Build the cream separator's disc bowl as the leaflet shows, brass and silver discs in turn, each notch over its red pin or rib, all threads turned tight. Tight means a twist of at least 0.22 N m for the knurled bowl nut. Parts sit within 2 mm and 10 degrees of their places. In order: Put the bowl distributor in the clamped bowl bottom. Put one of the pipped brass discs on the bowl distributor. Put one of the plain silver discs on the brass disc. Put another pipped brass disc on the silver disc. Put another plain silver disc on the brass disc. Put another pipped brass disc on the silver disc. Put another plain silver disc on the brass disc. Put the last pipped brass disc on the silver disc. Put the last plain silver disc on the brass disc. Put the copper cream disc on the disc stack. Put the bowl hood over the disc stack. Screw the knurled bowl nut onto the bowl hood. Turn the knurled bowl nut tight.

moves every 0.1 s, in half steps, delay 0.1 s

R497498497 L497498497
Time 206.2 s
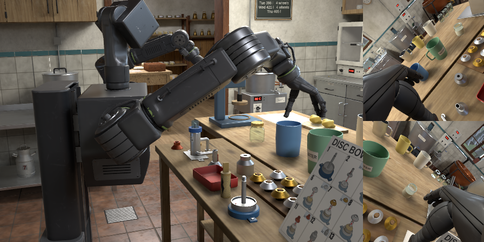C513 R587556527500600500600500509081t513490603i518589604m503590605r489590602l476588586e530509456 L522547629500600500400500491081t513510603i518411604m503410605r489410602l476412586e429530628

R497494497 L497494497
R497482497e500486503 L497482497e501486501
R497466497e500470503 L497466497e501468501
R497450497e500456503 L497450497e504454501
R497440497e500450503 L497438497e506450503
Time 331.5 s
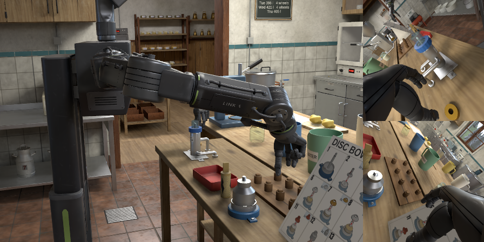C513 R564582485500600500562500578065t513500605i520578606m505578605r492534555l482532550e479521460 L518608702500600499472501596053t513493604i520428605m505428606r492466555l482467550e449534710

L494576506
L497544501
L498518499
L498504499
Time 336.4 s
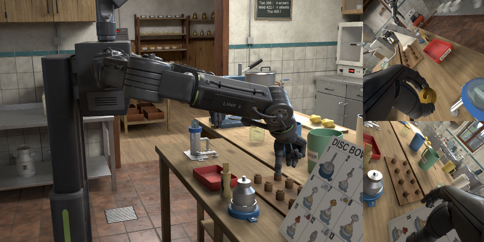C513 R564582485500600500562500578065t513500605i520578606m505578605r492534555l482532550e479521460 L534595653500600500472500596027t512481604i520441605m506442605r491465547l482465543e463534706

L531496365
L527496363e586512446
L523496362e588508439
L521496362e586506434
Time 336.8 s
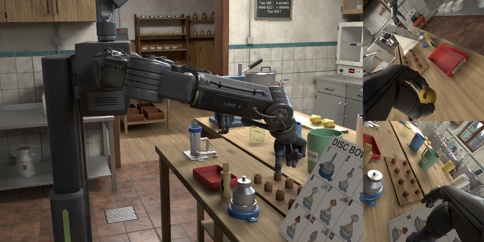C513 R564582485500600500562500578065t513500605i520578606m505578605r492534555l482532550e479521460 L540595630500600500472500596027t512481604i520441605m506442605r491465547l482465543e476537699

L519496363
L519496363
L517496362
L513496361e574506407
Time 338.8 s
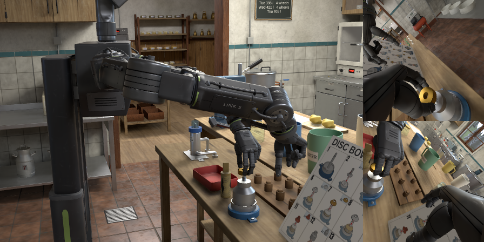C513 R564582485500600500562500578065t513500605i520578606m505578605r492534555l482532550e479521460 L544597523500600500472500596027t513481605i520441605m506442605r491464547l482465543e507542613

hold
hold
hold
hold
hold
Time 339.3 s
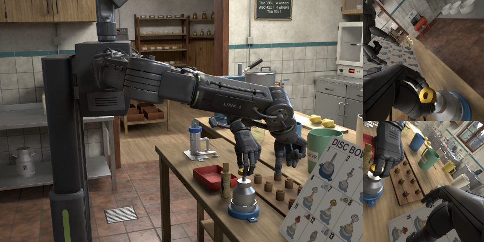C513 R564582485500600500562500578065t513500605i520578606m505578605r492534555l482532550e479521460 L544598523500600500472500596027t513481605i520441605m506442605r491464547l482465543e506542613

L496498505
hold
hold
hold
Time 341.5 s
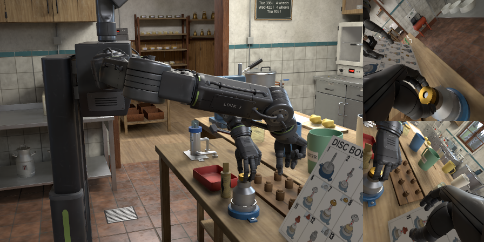C513 R564582485500600500562500578045t513510605i520568606m505567605r492534555l482532550e479521460 L544602524500600500472500596033t513483604i521438605m505439606r491464547l482465543e506545612

Rt500506499i500498499m500498499r500500499 Lt500513500i499487500m500486499r500501503l500501502
Rt500501500i500499500m501500500r501500500 Lr500501506l501502504
Rt500501500r500500501 Ll500500503
Rt500498500r500500501 Lm501499500
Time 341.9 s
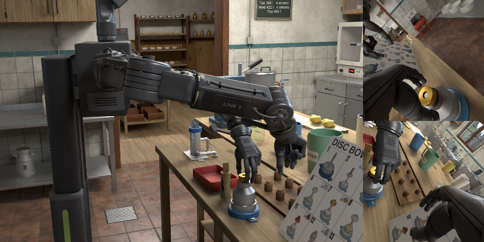C513 R564582485500600500562500578041t513513604i520567605m505566605r492534555l482532550e479521460 L544602524500600500472500596059t513496605i520425605m505425605r491466552l482467547e506545612

Rm500501500 Lr500500502l500500501
Ll500500501
R494498504500496500500 L497494503r500500501
R487502519500478500500 L502474513500492500500l501500501
R480508535500458500500 L509454530500482500500e514486532
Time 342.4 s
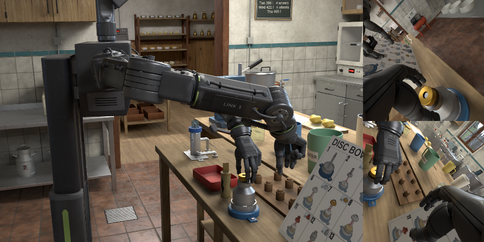C513 R563582485500600500561500579043t513511604i520567606m506567605r492534556l482532550e479521460 L544602524500600500472500596060t513497604i520424605m506425605r491466555l481466549e506545612

R473514550500440500500 L523452563500472500500
R469516559500430500500 L535458590500466500500
R469516561500424500500 L541468611500464500500l500501501
R466518563500422500500 L535474622499462502500
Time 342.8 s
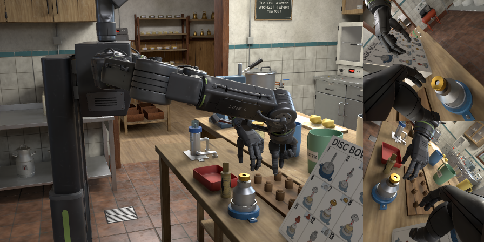C513 R559585493500600500531500595043t513511604i520567606m506567605r492534556l482532550e483522462 L549595534500600500457500590060t513497604i520424605m506425605r491466555l482467549e509542622

R467518561502424501500e549504531 L526474625500464500500e505484609
R465518560502424501500 L514474627500464500500e501478610
R465516560500424500500 L502474627500464500500
R467516561500424500500 L489474627500464500500
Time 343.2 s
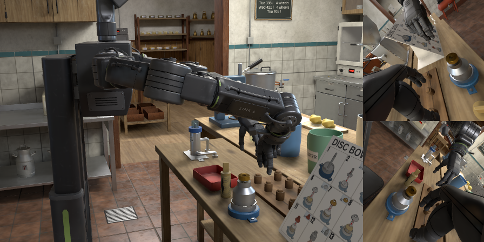C513 R554588503500600500487500599043t513511604i520567606m506567605r492534556l482532550e490523466 L554590555501600500439500579060t513497604i520424605m506425605r491466555l482468550e510540640

R467516561500424500500 L474476626501464503500
R466518563500422500500e556496546 L460476624501464503500
R467518561500422500500e559474556 L450476616501464503500e475492568
R467516561500424500500e563458563 L440476609500466500500e460484594
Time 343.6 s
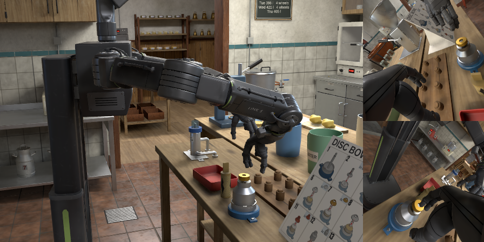C513 R549591513500600500445500583043t513511604i520567606m506567605r492534556l482532550e497524472 L550586576500600500423500564060t513497604i520424605m506425605r491466555l482468550e507537660

R469516553499424502500e562452572 L435478600500468500500e457480589
R471518547498424499500e560452579 L431482593500468500500e456480580
R480518533498424499500e557450587 L433484579501472503500
R487520519500424500500e553456592 L440488564501476503500
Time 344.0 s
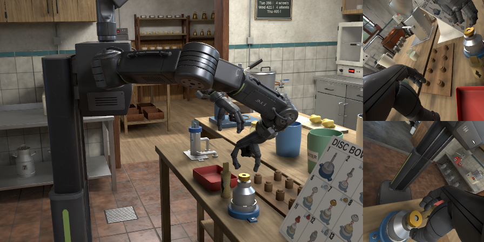C513 R545595522500600500414500551043t513511604i520567606m506567605r492534556l482532550e507516483 L540583592501600499412501548060t513497604i520424605m506425605r491466555l482468550e500535676

R496520507500424500500e547464592 L460492544
R495522503500424500500e537480578 L478496522502492501500
R496524501499424497500e528492562
R494524500499424497500e520500547
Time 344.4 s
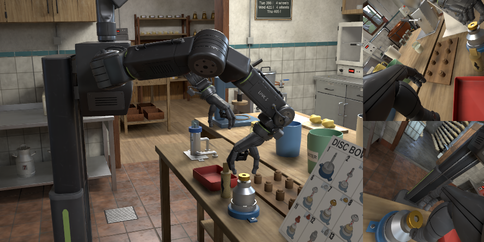C513 R544598524500600500400500509043t513511604i520567606m506567605r492534556l482532550e515510497 L534581599501600500408501540060t513497604i520424605m506425605r491466555l482468550e495533683

R496522501499430497500e515504537
R496518501500440500500e513508530
R497510501500460500500
R497504501
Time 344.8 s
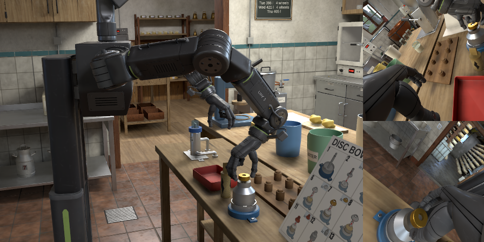C513 R543602524501600500405501470043t513511604i520567606m506567605r492534556l482532550e518510503 L534581599500600500408500540060t513497604i520424605m506425605r491466555l482468550e495533683

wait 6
L498500499
hold
hold
L498498499
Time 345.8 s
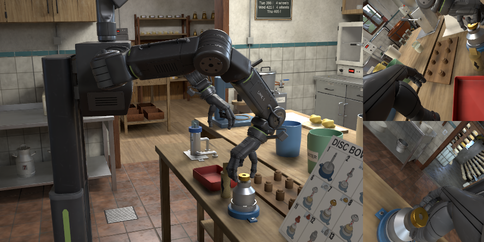C513 R543603524501600500406501465043t513511604i520567606m506567605r492534556l482532550e518510504 L534582599500600500408500540060t513497604i520424605m506425605r491466555l482468550e495533683

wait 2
R498500499500508500500t500505500i500495500m500496500
R498498499500522500500t500510500i500490500m500490500
R500498500499556502500t500512500i500488500m500488500e498512489
R500498500499592502500t500511500i500494500m500489500e487528458
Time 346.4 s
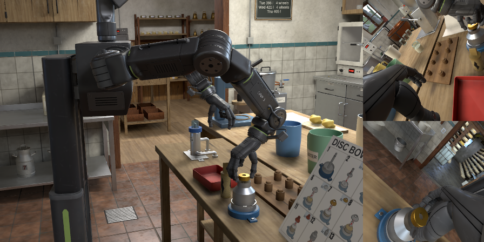C513 R544603524501600500405501469036t513515604i520563606m506564605r492534556l482532550e518510504 L534582599500600500408500540060t513497604i520424605m506425605r491466555l482468550e495533683

R501498498499616502500t500498500i500499500m500495500e471548423
R499498497500628500500t502503499i499496499m500499499r500500499e453558396
R499500496500632500500t502508498i499493498m499497498r500500498l500501499e440554391
R499498496500632500500t503514497i499492498m499495498r500500497l501500498e429548392
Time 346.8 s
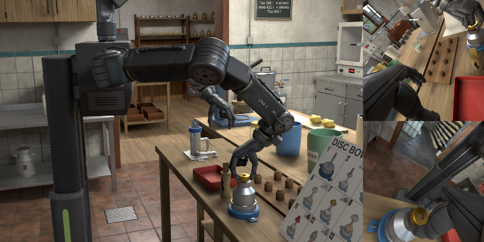C513 R544603524500600500404500527029t511517605i520559606m506558606r492534556l482532550e514516493 L534582599500600500408500540060t513497604i520424605m506425605r491466555l482468550e495533683

R499498497502632501500e419542397 Le500504500
R497498497503632499500m500495498r500500497l501501498e409538402
R497498497501634498500l501500498
R497496497501634498500m500495498r500500498
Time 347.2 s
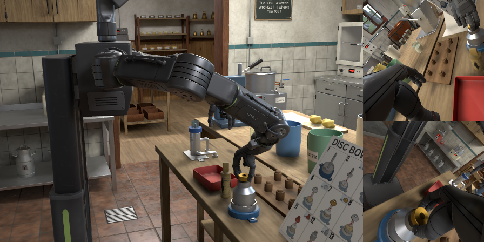C513 R544603524500600499449501586027t511519604i520558606m505558605r492534553l483533548e501523476 L534582599500600500408500540060t513497604i520424605m506425605r491466555l482468550e495534683

R496498499501632498500t504511498i499492498m500494498r500500498l500500498
R496498499501630498500
R496498499503620499500e446486465
R496498501503606497500i498490498r500500498l500501498e458498475 Le500502500
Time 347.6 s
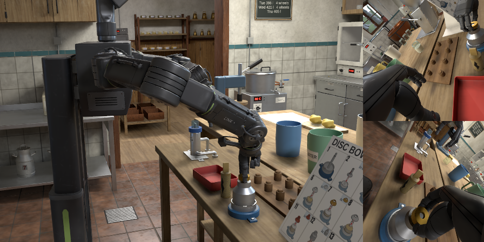C513 R544603523499600498524503597027t511520604i520559606m505559605r492534550l482533545e487523465 L534582599500600500408500540060t513497604i520424605m506425605r491466555l482468550e495534683

R493498502503596497500
R493498502503594497500
R495498503501598496500
R497498503501606496500t503509498r500501499l500501499
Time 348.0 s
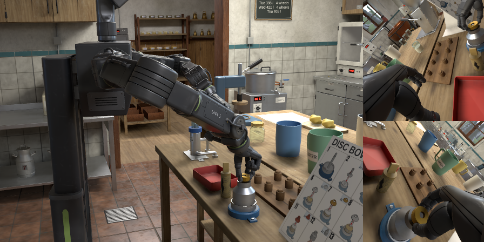C513 R544603523498600499574502567027t512520604i520560606m505559605r492533549l482534543e481523461 L534582599500600500408500540060t513497604i520424605m506425605r491466555l482468550e495534683

R497496503499618496500
R499496504499626496500
R499496504499630496500
R499496504499610496500t501509498r499501499e572520550
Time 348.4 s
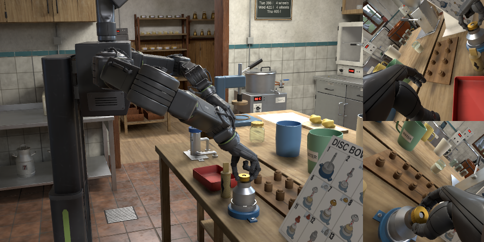C513 R544603523498600500600502508027t513520604i520560606m505558605r492534548l482535543e483528463 L534582599500600500408500540060t513497604i520424605m506425605r491466555l482468550e495534683

R497496503497570497500
hold
Rt502512498i499492498r500501500
hold
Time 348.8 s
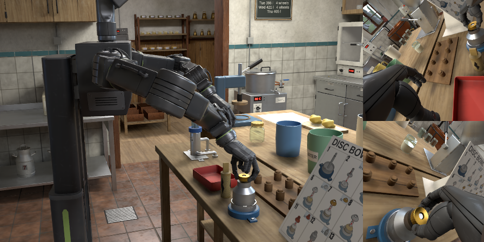C513 R544603523500600500592500460027t512518604i520558606m505557605r491535547l482535543e492530468 L534582599500600500408500540060t513497604i520424605m506425605r491466555l482468550e495534682

hold
R497496503500490500500t501509498i499494498m500496498
R497496503500474500500t500503500i500498500m500499500
R497496501500440500500t500499500i500501500m500501500
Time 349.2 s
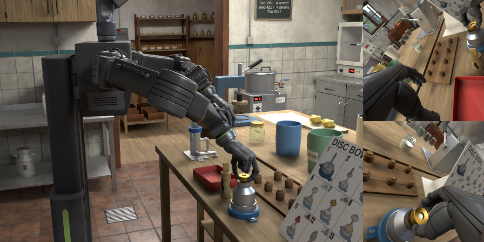C513 R544603523500600500592500461027t512519605i520558606m505558605r492536547l482535543e492530469 L534582599500600500408500540060t513497604i520424605m506425605r491466555l482468550e495534683

R497496501500406500500t500498500i500501500m500501500
R497498501500382500500t500498500i500502500m500502500
R496500501502374501500t500497500i500502500m500502500e449472468
R497498501503380499500t500497500i500503500m500503500
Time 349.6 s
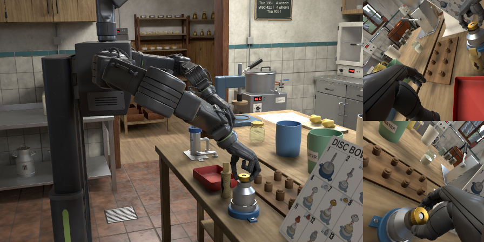C513 R544603523498600499600502505031t512517605i520561606m505560605r492536547l482535543e484528463 L534582599500600500408500540060t513497604i520424605m506425605r491466555l482468550e495534683

R499496502503392497500t500498500
R499496502503402497500m500502500
R502494501503408497500e513496506 Le500502500
R502494501503410499500
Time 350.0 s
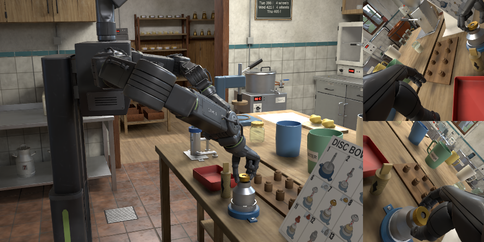C513 R543603523498600499576502565037t512514605i520564606m505563605r492536547l482535543e481524461 L534582599500600500408500540060t513497604i520424605m506425605r491466555l482468550e495534683

R499496502503404499500i500501500r500499502l500499502
R498496506503390499500t500501500i500500499r500498503l500499503
R498496506504378499500
R497494508504370499500r500499502
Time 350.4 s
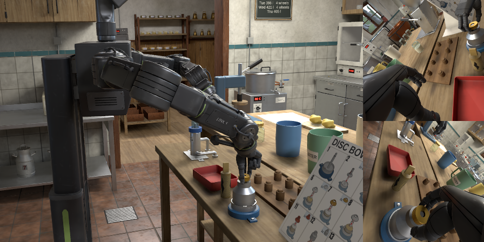C513 R544603523499600498531502595038t512514605i520565606m505564605r492535549l482534544e485525463 L534582599500600500408500540060t513497604i520424605m506425605r491466555l482468550e495534683

R497494508504368501500l500500501e582516563
R496496505502368501500r500500503l500500501e587506574
R496498505502368501500r500500503l500500501e588494582
R496498505500366500500r500500503l500500501e592468596
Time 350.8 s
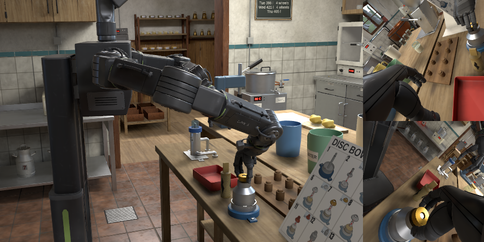C513 R544603523500600500458500591037t512515605i520564605m505564606r492534551l481534546e497528472 L534582599500600500408500540060t513497604i520424605m506425605r491466555l482468550e495534683

R496498505500366500500l500500501e595428619 Le500502500
R497496501498368499500r500500502l500500501e591404638
R499494496496368499500l500500501e572406638
R498494493495368496500t500501500l501499503e548430613
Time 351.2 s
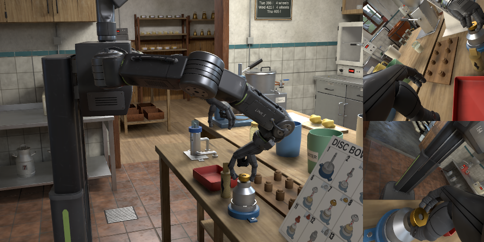C513 R543603525500600502407499536037t512514605i520564605m505564606r492534554l481534547e512520489 L534582599500600500408500540060t513497604i520424605m506425605r491466555l482468550e495534683

R496494492495384496500
R496496494497422497500l501499502
hold
hold
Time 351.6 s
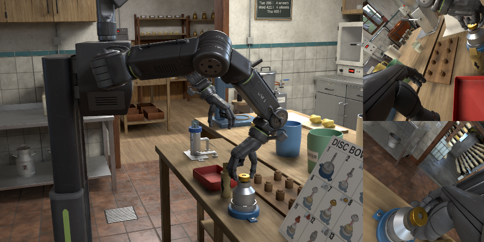C513 R543603524501600501404501471037t512515605i520564605m505564606r492534555l482533550e518510503 L534582599500600500408500540060t513497604i520424605m506425605r491466555l482468550e495534683

hold
hold
hold
hold
R498500499500508500500t500505500i500496501m500495500
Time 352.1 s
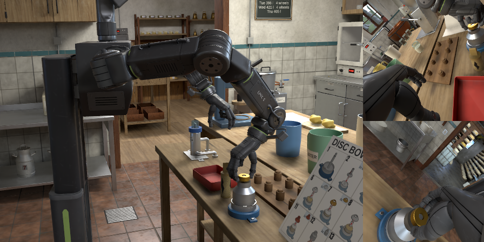C513 R544603524501600501406501465037t512515605i520564605m505564606r492534555l482533550e518510504 L534582599500600500408500540060t513497604i520424605m506425605r491466555l482468550e495534683

R498498499500522500500t500506500i500491501m500489500
R500498500499556502500i500489500m500495500e498512489
R500498500499592502500t501500500i500493500m500494500e488528460
R501498498499616502500t502505499i500498499m500498499e474546428
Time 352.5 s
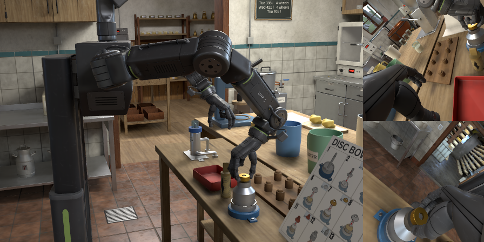C513 R544603524501600500403501477028t511517605i520558606m505558606r492534555l482533550e518511503 L534582599500600500408500540060t513497604i520424605m506425605r491466555l482468550e495534683

R501498498502628501500t503510498i499496498m500495498r500500499l500500499e454558398
R499498496502632501500t503515497i499493498m500494497r500500497l500500498e440558389
R499498497500634500500e429550390
R497496497500634500500l501500498e419542397 Le501504498
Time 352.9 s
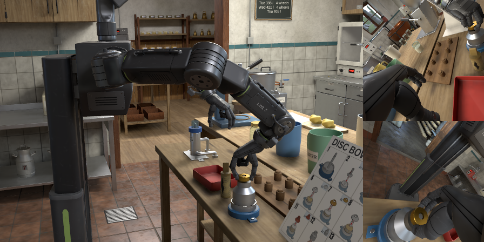C513 R544603524500600500411500545027t512518605i520558606m505557606r492534554l482533549e511518489 L534582599500600500408500540060t513497604i520424605m506425605r491466555l482468550e495534683

R497496497500634500500r500500498l501500498e410536402 Le501502498
R497496497503634499500i498493498r500500498
R497496497503632499500
R496498499501632498500m500493498r500500498l500500498
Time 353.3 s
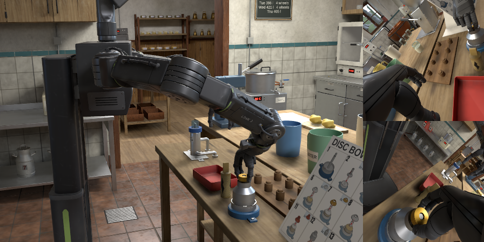C513 R544603524500600499467501594027t511519605i521558606m505558605r492534551l483533547e497524472 L534582599500600500408500540060t513497604i520424605m506425605r491466555l482468550e495534683

R496498499501632498500
R496498499501620498500e448486466
R494496500503606497500t504510497i499490497m500491497r500501498l500501498e458498473
R493498502505596497500
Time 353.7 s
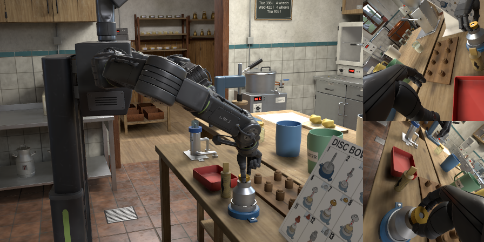C513 R544603523499600497540503591026t512520604i520560606m505559606r492533550l482533545e485522464 L534582599500600500408500540060t513497604i520424605m506425605r491466555l482468550e495534683

R495498503503596497500
R495496503503598497500
R495496503501608496500t502511498i499490498r499501499l500501499
R497494503499618496500
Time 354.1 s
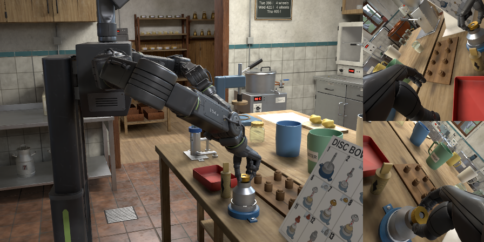C513 R544603523498600499583502556026t513520604i520560605m505558605r492534548l482534543e480524461 L534582599500600500408500540060t513497604i520424605m506425605r491466555l482468550e495535683

R497494503499626496500
R499494504499632496500
R499494504499610496500
R499494504499570496500
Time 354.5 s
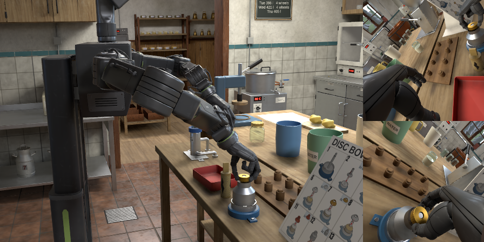C513 R544603523498600500599502489026t513519604i521559605m505558605r491535547l482535543e486529464 L534582599500600500408500540060t513497604i520424605m506425605r491466555l482468550e495535683

Rt502513497i498492498m500494498r500501500
R497494503
hold
R497496503498500499500
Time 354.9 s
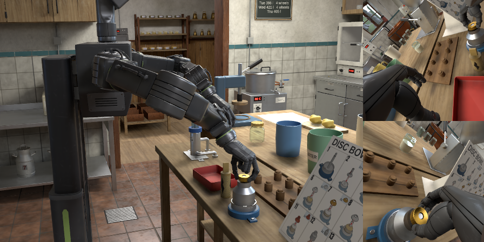C513 R544603523500600501592501460026t512519605i520558605m505557605r491536547l482535543e492531468 L534582599500600500408500540060t513497604i520424605m506425605r491466555l482468550e495535683

hold
hold
R497496503500490500500t502510498i499494499m500495498
R499496504500476500500t501503500i500498500m500498500e489488490
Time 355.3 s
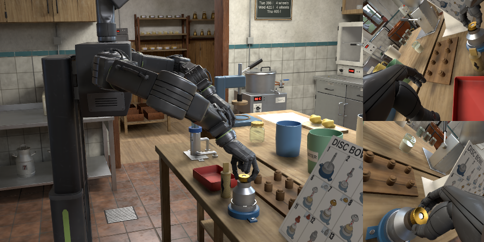C513 R544603523500600500592500460026t512519605i520558605m505557605r491536547l482535543e492531468 L534582599500600500408500540060t513497604i520424605m506425605r491466555l482468550e495534683

R499496504500440500500t500499500i500501500m500501500
R499496504500406500500t500499500i500501500
R496498501500382500500t500498500i500502500m500502500
R496498501500374500500t500498500i500502500m500502500
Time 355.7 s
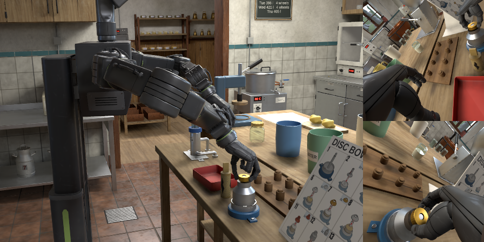C513 R544603524499600500599501487030t513517605i520560606m505559606r491536547l482535543e487529465 L534582599500600500408500540060t513497604i520424605m506425605r491466555l482468550e495534683

R496498499503382499500t500496500i500504500m500503500e468474481
R498496499503392497500t500498499m500503499
R500496500503402497500
R502496501503408497500e513492506
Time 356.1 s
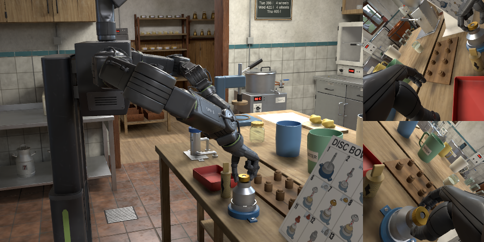C513 R543603523498600499584502554037t513514605i520564606m505563606r491536547l482535543e480525461 L534581599500600500408500540060t513497604i520424605m506425605r491466555l482468550e495534683

R502494501503410499500
R499496502503404499500r500499502l500499501
R498494506503390499500t500500501i500499500r500499504l501498502
R497496508504378499500
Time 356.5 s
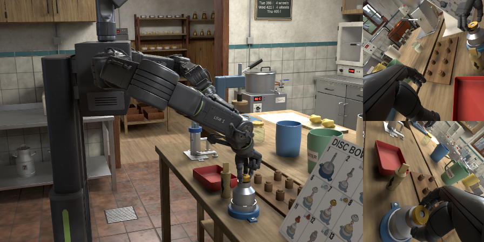C513 R544603523499600498546502589037t513514604i520565606m505564605r491536548l482535543e483524462 L534582599500600500408500540060t513497604i520424605m506425605r491466555l482468550e495534683

R497494508504370499500r500499502l501499502
R497494508504368501500r500500501e582518563
R496496505502368501500t500501500r500500502l500500501e587508574
R496498505502368501500l500500501e588494582
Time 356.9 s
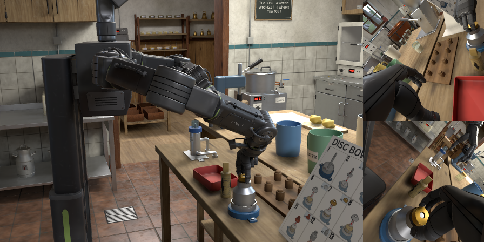C513 R544603523500600499476501597037t513514605i520564606m505564605r491534551l482533545e493528469 L534582599500600500408500540060t513497604i520424605m506425605r491466555l482468550e495534683

R496498505500366500500l500500501e592468596
R496498505500366500500r500500502l500500501e595428619 Le500502500
R499496502498368499500l500500501e591406638
R501494496496368499500l500500501e570404637
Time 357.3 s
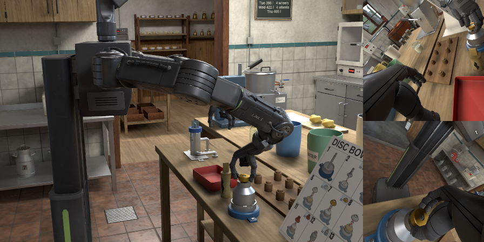C513 R543603524500600502415499553037t513514605i520563606m505564605r491535553l482533546e508524484 L534582599500600500408500540060t513497604i520424605m506425605r491466555l482468550e495534683

R498494493495368496500r500500501l500500501e548430613
R496494492495384496500l500500501
R496498494497422497500l500500501
Rr500499501l501500501
